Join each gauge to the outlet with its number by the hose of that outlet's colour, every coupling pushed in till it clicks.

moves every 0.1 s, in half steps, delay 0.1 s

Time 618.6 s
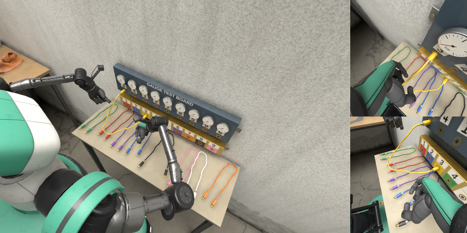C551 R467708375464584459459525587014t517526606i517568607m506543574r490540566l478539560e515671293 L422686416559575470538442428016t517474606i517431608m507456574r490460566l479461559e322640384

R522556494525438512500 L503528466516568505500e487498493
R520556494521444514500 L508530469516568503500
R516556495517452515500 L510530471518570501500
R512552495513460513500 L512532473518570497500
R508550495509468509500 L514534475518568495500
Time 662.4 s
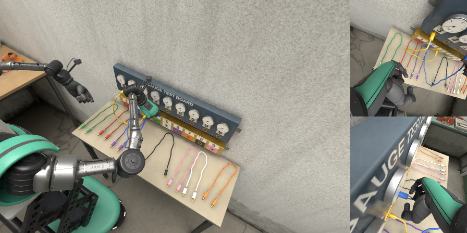C551 R482687409493589546583531453015t517526606i517568608m506543574r490541563l479539559e470656317 L403673406564546438501419441015t517474606i517432607m507457574r490460566l479461560e288640422

Rr500500502
Rr500500502
Rr500500502
Rt500502500i500497500
Rt501505500i501495500
hold
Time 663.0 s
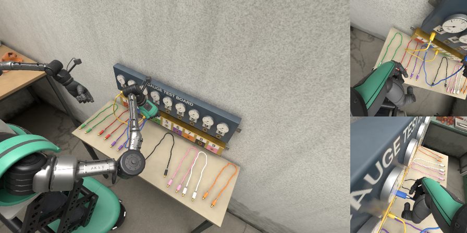C551 R482687409493589546583531453011t517528606i517565608m506543574r490541566l478539560e470656316 L403673406564546438501419441015t517474606i517432607m507457574r490460566l479461560e288640422

Ri500495500
Ri500495500
Rt500502500i501495500
Rt500503500i501495500
Rt500503500i501495500
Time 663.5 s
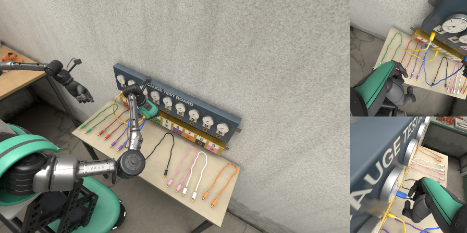C551 R482687409493589546583531453002t518533607i519558608m506543574r490541566l478539560e470656316 L403673406564546438501419441015t517474606i517432607m507457574r490460566l479461560e288640422

Rt500503500i499500500
Rt500503500
Rt500503500i500502500
Rt500504500
Rt500499500i500499500
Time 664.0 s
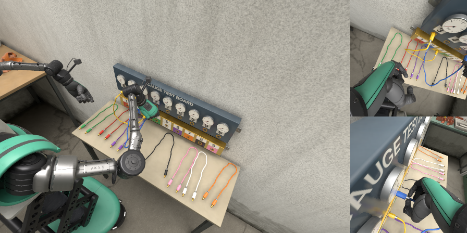C551 R482687409493589546583531453000t518537607i519558608m506543574r490541566l478539560e470656316 L403673406564546438501419441015t517474606i517432607m507457574r490460566l479461560e288640422

Rt501511493i502487493m500500499r500500499l501500499
Rt503523483i505477483m500500497r500500497l501500497
Rt506531474i508472474m500500497
Rt505530474m500500497r500500497l501500497
Rt505530474i507472475m500500497r500500497
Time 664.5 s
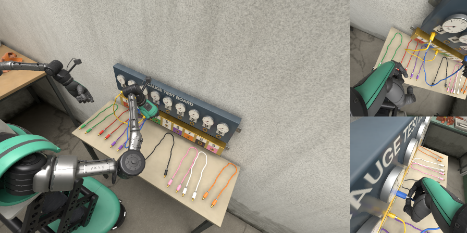C551 R482687409493589546583531453000t518539606i519556607m507543571r490540563l479539557e470656316 L403673406564546438501419441015t517474606i517432607m507457574r490460566l479461560e288640422

Rm500500497l500500498
Ri508470474m500500497r500500497l500500498
Rt506529473m500500497l500500498
Ri508470473m500500497r500501497l500501498
hold
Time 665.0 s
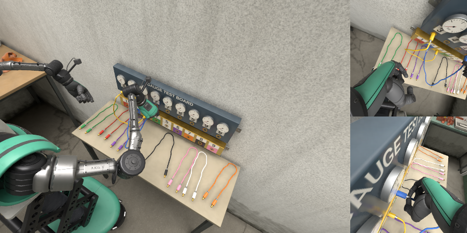C551 R482687409493589546583531453000t518540606i519557607m507544566r490540559l479540553e470656316 L403673406564546438501419441015t517474606i517432607m507457574r490460566l479461560e288640422

R502500504m500501498l500501498
R505498508m500501498r499501498
R505498510
R507498513
R509498517t506529473m500501499r500502499l500501499
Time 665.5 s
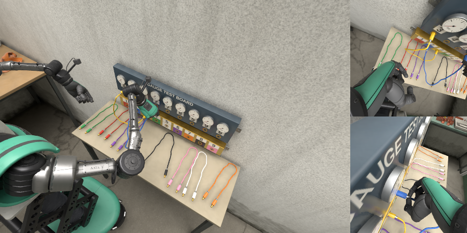C551 R482687409493589545583531453000t517541605i519557607m507545563r490542556l478541551e470656317 L403673405564546438501419441015t517474606i517432607m507457574r490460566l479461560e288640422

R510496519
R510496521
R510498523
R510498521502500500500
R510498519
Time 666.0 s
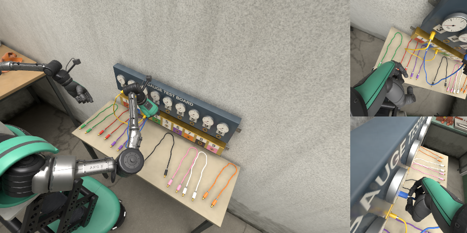C551 R483686411493589546583531453000t515542604i518559607m507545562r490543555l478542551e469656319 L403673405564546438501420441015t517474606i517432607m507457574r490460566l479461560e288640422

hold
Rt508527476
hold
Ri508469475 L502502504500502502500
R505500510t506519485i506475483m500499503r500499502l500499501 L502506506502510502500
R504500506t504502498i502493496m500499506r500498506l501498505 L502510506506520503500
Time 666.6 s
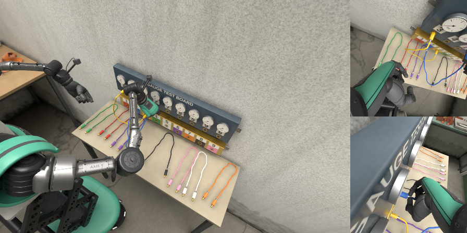C551 R483686411493589546582531453000t515542605i518559607m507545562r490543556l478542551e469656319 L403673405563547438501420440015t517474606i517432607m507457574r490460566l479461560e289640422

R502500504t502486501i499508500m500498508r500499506l500499506 L503516508512530503500
R500500502t502484502i499511500m500500506r500498507l501499507 L502522506516540503500
Rt501484502i498512501m500500506r500499505 L500532506520550502500
Rt500494501i499505501r500499503 L500538504524556500500e527504506
Ri500500501 L500540504526560498500
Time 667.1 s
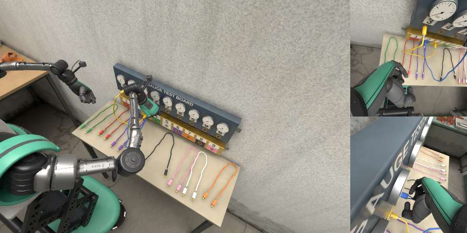C551 R483686412493588546583531453018t517524607i517570607m507544574r490540565l479539559e470656319 L402681407535558427477429433015t517474606i517432607m507457574r490460566l479461560e294642423

R498498494t500502500i500498500r500500501 L500542502526562494500
R492492481 L500544504525564492500
R485486463500496500500 L500546504525564488500
R479482442500488498500 L500544504523564484500
R474484428500476498500e522482422 L500544502521564482500
